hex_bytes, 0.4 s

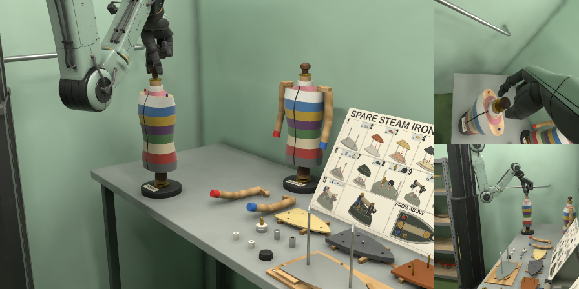R -185 220 1608, 1 100 0, 12 0 99, 6, tips 0 37 148, 39 71 150, 8 54 82, -14 50 73. Base. Camera 598, -1 27 96, 100 2 0

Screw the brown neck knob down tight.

800800800800800800FFF88E8427FC7AC7A07E68007FF80E8007FF80F800800800
